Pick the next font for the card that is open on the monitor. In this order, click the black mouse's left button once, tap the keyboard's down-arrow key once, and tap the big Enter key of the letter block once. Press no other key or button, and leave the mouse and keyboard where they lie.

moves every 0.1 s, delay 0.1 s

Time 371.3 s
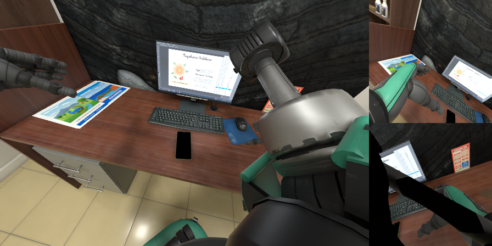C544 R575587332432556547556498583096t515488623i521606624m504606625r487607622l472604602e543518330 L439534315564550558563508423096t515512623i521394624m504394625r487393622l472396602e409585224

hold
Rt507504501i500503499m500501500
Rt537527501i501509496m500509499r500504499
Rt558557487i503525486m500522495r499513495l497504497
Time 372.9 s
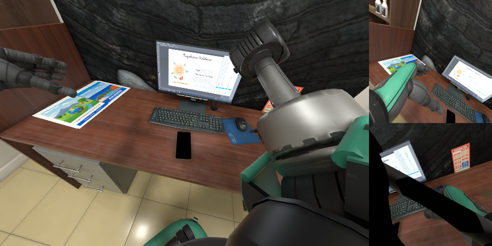C544 R575587332432556547556498583000t532556585i517554626m506545581r490541579l475540577e543518330 L439534315564550558563508423096t515512623i521394624m504394625r487393622l472396602e409585224

Rt497497499m500500498r500500494l501500495
R501501504500500498500t497498499i501496499e499495499
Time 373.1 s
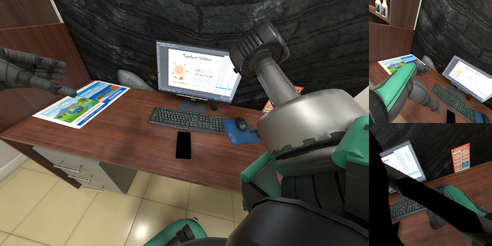C544 R575587332432556547556498583000t524546582i516552626m506544576r490540570l477539562e543518330 L439534315564550558563508423096t515512623i521394624m504394625r487393622l472396602e409585224

R503502510500499495500t498498499m500500499e501488497
R507504520501497490500i500498499e501479495
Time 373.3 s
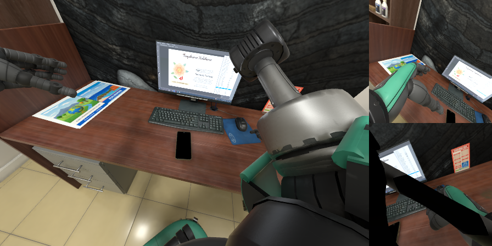C544 R575587332432557547556497583000t523545582i517550625m506544575r490540567l477539560e543517330 L439534315564550558563508423096t515512623i521394624m504394625r487393622l472396602e409585224

R510507531501496485500t499500499e499477493
R512510537500496482500e497478492
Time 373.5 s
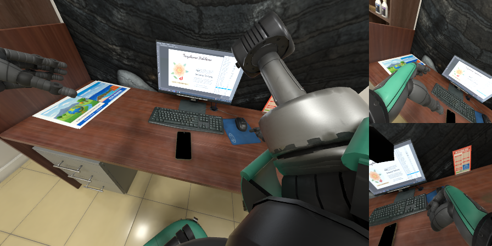C544 R577588336435561546554493584000t522544581i517548625m506544574r490540566l478539559e543514329 L439534315564550558563508423096t515512623i521394624m504394625r487393622l472396602e409585224

R512510539500496481500i500499500e491488495
R512510539501497481500i500500501
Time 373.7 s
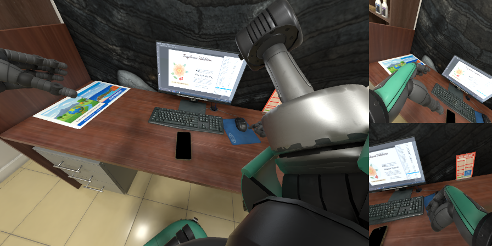C544 R580591346444570544549485586000t521544580i517548624m506544574r490540566l478539559e542508327 L439534315564550558563508423096t515512623i521394624m504394625r487393622l472396602e409585224

R511510539501497480500
R511512538501496480500
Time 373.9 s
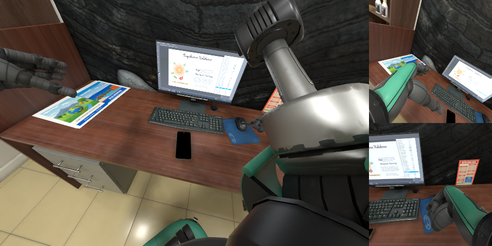C544 R582593352450575544545479587000t521544580i517548625m506544574r490540566l478539559e541509327 L439534315564550558563508423096t515512623i521394624m504394625r487393622l472396602e409585224

R511512538501496480500
R511513538501496481500
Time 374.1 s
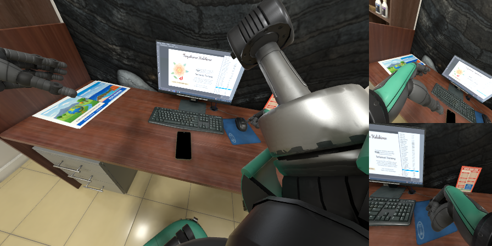C544 R586596362462582542537471588000t521544580i517547624m506544574r490540566l478539559e536512328 L439534315564550558563508423096t515512623i521394624m504394625r487393622l472396602e409585224

R510514538501496481500
R509516537501497481500e485523503
